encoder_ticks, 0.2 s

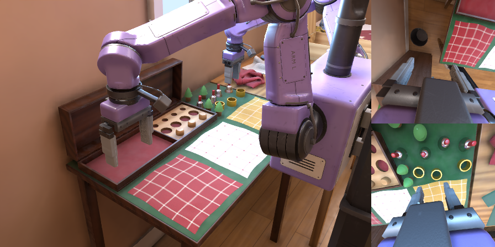R joints 146 36 23 100 -27 -76 48, 513 -287 131, 0 0 -100, 0 -100 0, 53. L joints 170 -11 -51 113 40 -83 -32, 329 475 268, 0 0 -100, 0 -100 0, 94. Torso joints 650. Base. Camera -137 888 692, 52 -69 -51, -79 -61 0
3707,2461,2307,3184,1745,1188,2595,53,3980,1922,1470,3335,2499,1109,1683,94,650,0,0,2048

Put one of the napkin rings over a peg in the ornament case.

3678,2472,2289,3185,1706,1232,2574,53,3979,1922,1470,3335,2499,1110,1682,94,650,0,0,2048
